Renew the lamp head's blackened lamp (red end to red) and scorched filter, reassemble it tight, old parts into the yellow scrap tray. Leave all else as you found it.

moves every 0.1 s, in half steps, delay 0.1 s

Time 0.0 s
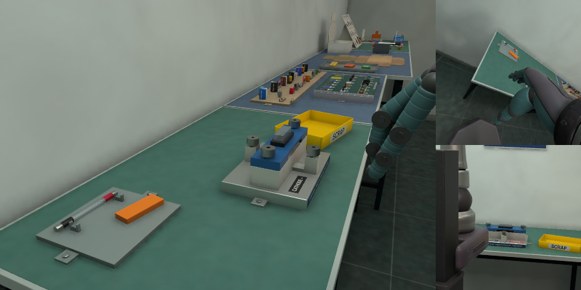C521 R546532315500600500420500560096t515488623i521606624m504606625r487607622l472604602e624422340

R502498502
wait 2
Re509510503
Re515518505
Re522526508
Re524530508
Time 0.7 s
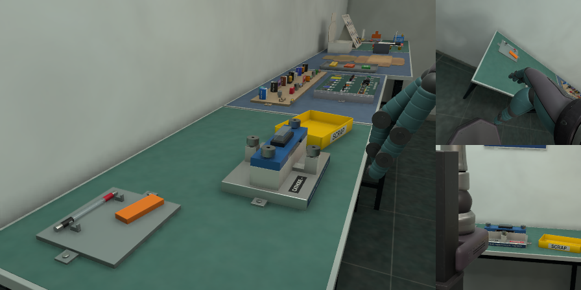C521 R546532315500600500420500560096t515488623i521606624m504606625r487607622l472604602e625424340

Re526534510
Re528538509
Re530544509
R500496502e532548510
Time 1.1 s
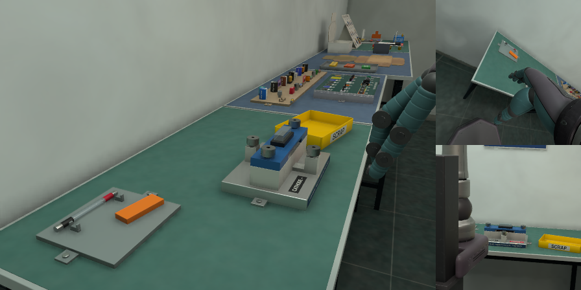C521 R546532315500600500420500560096t515488623i521606624m504606625r487607622l472604602e631431342

Re532552510
Re530554509
Re528554509
Re526554508
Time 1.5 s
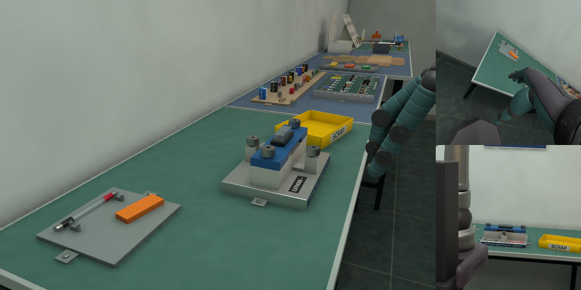C521 R546532315500600500420500560096t515488623i521606624m504606625r487607622l472604602e637441344

R502500500e524554508
Re521554506
Re521554506
Re519552507
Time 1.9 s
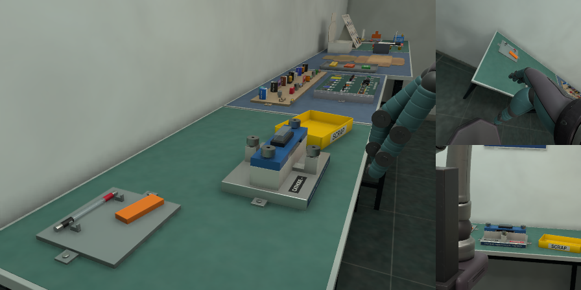C521 R546532315500600500420500560096t515488623i521606624m504606625r487607622l472604602e641450345

Re517548505
Re513542504
R502500502e511536502
Re507530503
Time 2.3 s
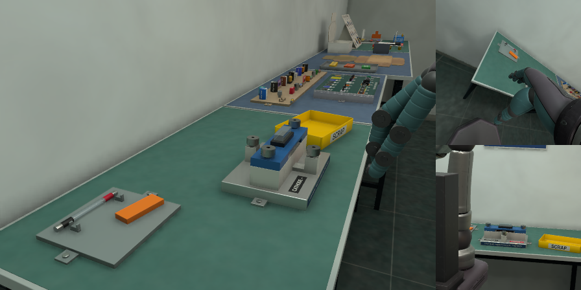C521 R546532315500600500420500560096t515488623i521606624m504606625r487607622l472604602e643458346

Re505524503
hold
hold
hold
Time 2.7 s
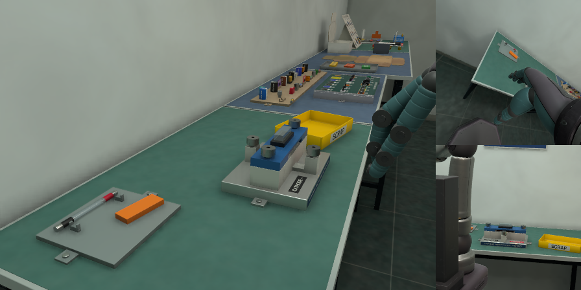C521 R546532315500600500420500560096t515488623i521606624m504606625r487607622l472604602e644461346

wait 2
Ri498500500m500487500r500495501
Ri496500500m500461491r500472499l501485506
Ri495500500m501443468r501440477l505454502
Rm502452453r502441452l507436478
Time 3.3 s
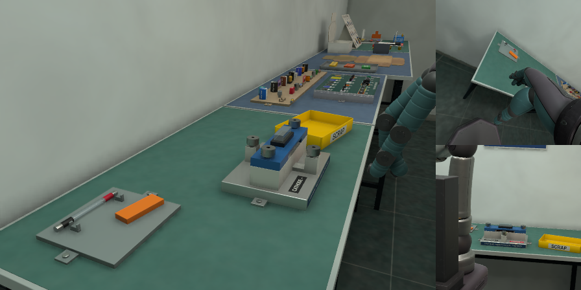C521 R546532315500600500420500560084t515488623i518606624m504568616r486576620l473587609e644461346

Ri498500500m502476459r504464447l506451454
Rm501494478r502491466l504479458
Rl501499479
Rr500501497l500501493
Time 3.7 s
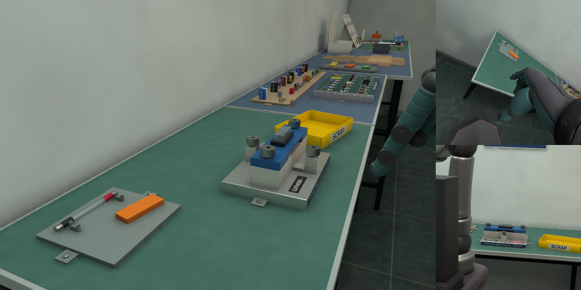C521 R546532315500600500420500560072t515488623i516605624m506544575r490540568l478538564e644461346

R500500502m500500499r500500499l500501497
R495500507500502502500r500500499
R486498515501504506500l501500498
R472494525502506512500l501500499
R456492536503508518500
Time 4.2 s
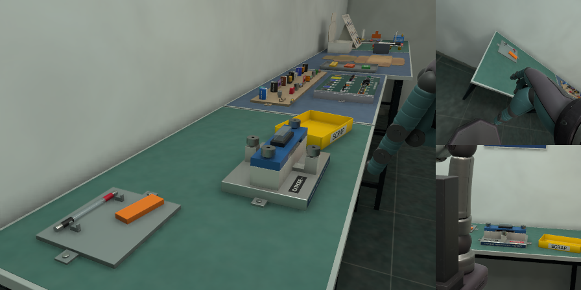C521 R545532316498600500421498561072t515488623i516605624m506544574r490540566l478539560e643461346

R442488549504510524500
R429484559505512530500
R421480571508512533500
R413478581508512535500
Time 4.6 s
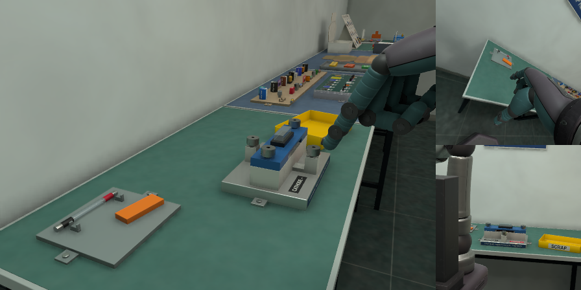C521 R533530325484599504426486566072t515488623i516605624m506544574r490540566l479539560e641461344

R408476590509510539500
R408476596509508539500
R412476599511504539500
R417480602511500537500
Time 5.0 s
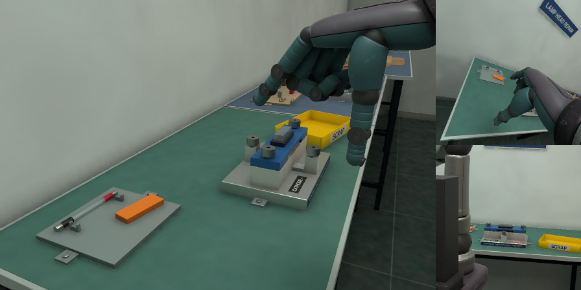C521 R518526339466593510434469568072t515488623i516605624m506544574r490540566l479539560e636460343

R423486603510496533500
R431498604509490527500
R441512602508488521500
R455528600506484511500
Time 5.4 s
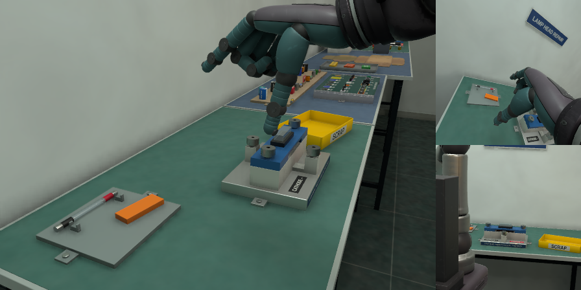C521 R502524359447584515441451564072t515488623i516605624m506544574r490540566l479539560e628460342

R471538599503484504500
R490526599498486502500
R506492601493490505500
R518466602489494508500
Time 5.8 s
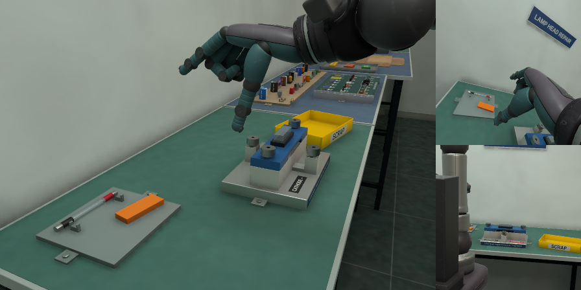C521 R496529376443582511437448558072t515488623i516605624m506544574r490540566l479539560e622461344

R522466608488498500500
R523494616486500488500
R531524627484504477500e471510519
R547542634484510466500e463512523
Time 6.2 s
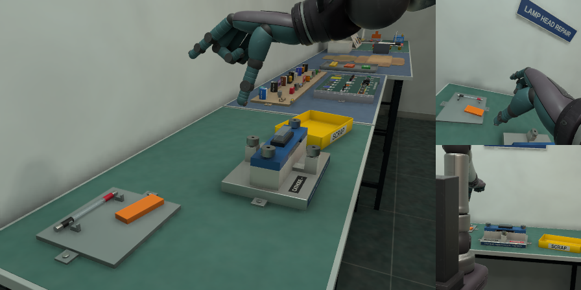C521 R499525392443582504436453560072t515488623i516605624m506544574r490540566l479539560e623461346

R566550639485518462500e462512523
R584550641486526458500e464508525
R598548637488532457500e466508526
R605540629491536459500e470508524
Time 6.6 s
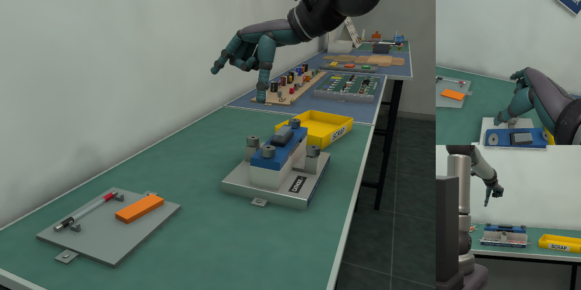C521 R512534419465594499434476571072t515488623i516605624m506544574r490540566l479539560e615463351

R608532617493538463500e474510523
R606524605494538467500e477508520
R600516590497534470500e481508520
R586510572497530474500e483506517
